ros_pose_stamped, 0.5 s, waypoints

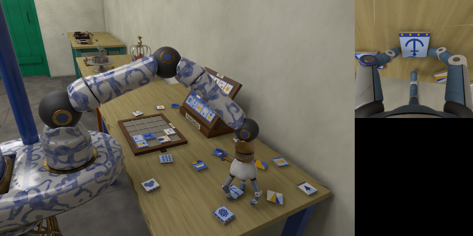R 574 -250 19, 3 -13 -99, 96 -26 6, 70, tips 0 -43 146, 37 22 146, -37 21 146. Base. Camera 91 -673 626, 40 79 -47, 90 -43 4
pose: {position: {x: 0.5738, y: -0.2503, z: 0.0194}, orientation: {x: 0.795, y: 0.603, z: -0.029, w: 0.062}}
gripper: {position: 0.0699}
thumb: {thumb_x: 0.0000, thumb_y: -0.0429, thumb_z: 0.1465}
index: {index_x: 0.0372, index_y: 0.0215, index_z: 0.1463}
middle: {middle_x: -0.0373, middle_y: 0.0212, middle_z: 0.1462}
base: {forward: 0.0000, left: 0.0000, turn_left: 0.000}

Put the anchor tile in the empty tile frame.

pose: {position: {x: 0.5742, y: -0.2507, z: 0.0164}, orientation: {x: 0.795, y: 0.603, z: -0.028, w: 0.062}}
gripper: {position: 0.0473}
thumb: {thumb_x: 0.0000, thumb_y: -0.0316, thumb_z: 0.1456}
index: {index_x: 0.0251, index_y: 0.0141, index_z: 0.1448}
middle: {middle_x: -0.0255, middle_y: 0.0143, middle_z: 0.1448}
base: {forward: 0.0001, left: 0.0000, turn_left: 0.000}
